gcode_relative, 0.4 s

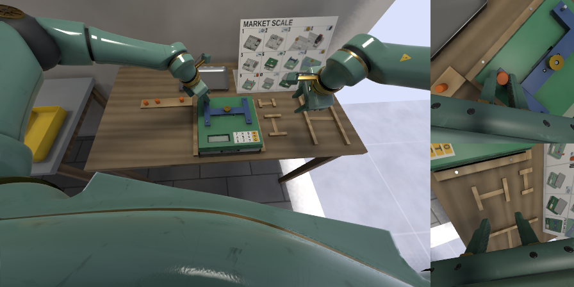R 515 -204 189, 34 3 -94, 91 26 33, 44. L 550 135 112, 28 -27 -92, -71 -70 -1, 20. Base. Camera 122 12 570, 44 8 -90, 19 -98 0

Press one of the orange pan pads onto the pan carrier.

T2 G91 G1 X-0.3 Y-0.1 Z-7.4 A0.0 B0.0 C0.0 S0.0
